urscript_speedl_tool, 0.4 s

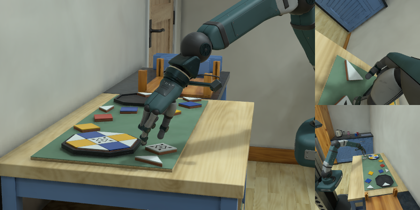R -5 349 1189, -20 97 17, -61 1 -79, 30, tips 15 16 124, 15 78 126, 6 44 74. Camera 408, 0 22 97, 100 -2 0

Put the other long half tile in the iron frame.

speedl(in_tool([0.047, 0.048, 0.018, -0.02, -0.03, -0.09]), a=5)
rq_move(177)
set_thumb([0.000, 0.000, 0.000])
set_index([0.000, 0.000, 0.000])
set_middle([0.000, 0.000, 0.000])
